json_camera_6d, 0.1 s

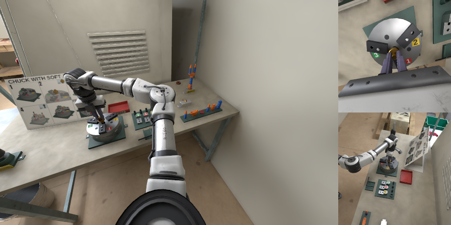R -373 26 607, 0 74 67, 96 -18 21, 13. Base. Camera 547, 0 -74 -67
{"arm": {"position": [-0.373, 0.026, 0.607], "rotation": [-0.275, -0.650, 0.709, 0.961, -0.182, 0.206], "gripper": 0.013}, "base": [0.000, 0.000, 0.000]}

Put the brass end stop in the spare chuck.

{"arm": {"position": [-0.372, 0.029, 0.611], "rotation": [-0.275, -0.650, 0.708, 0.961, -0.182, 0.206], "gripper": 0.000}, "base": [0.000, 0.000, 0.000]}
